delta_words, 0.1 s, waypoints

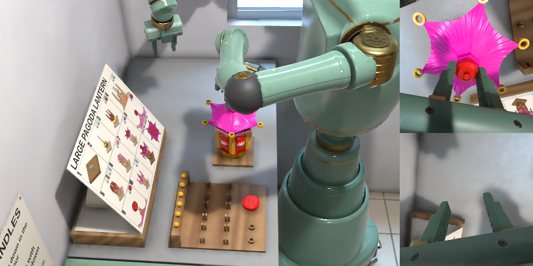R -164 956 1373, -8 96 26, 96 0 29, 50. L 47 1007 1159, 1 100 1, -60 1 -80, 31. Base. Camera 1220, -4 70 71, 100 5 0

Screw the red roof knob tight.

R right 0 tipaway 1 ccw 1 L down 1 cw 29 close 5 B500500501
